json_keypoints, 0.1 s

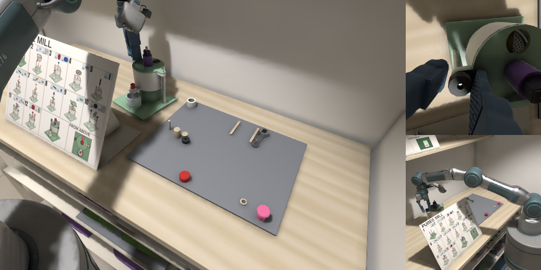R 686 305 159, -8 -15 -99, -43 -88 17, 30. Base. Camera 113 -322 546, 64 36 -68, 54 -84 6
{"arm": {"points": [695.9, 323.4, 277.4, 697.3, 327.6, 154.8, 675.4, 283.1, 163.4]}, "base": [0.0, 0.0, 0.000]}

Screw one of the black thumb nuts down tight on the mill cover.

{"arm": {"points": [690.8, 325.9, 277.5, 691.0, 329.9, 155.0, 693.3, 280.5, 163.6]}, "base": [0.1, 0.0, 0.000]}
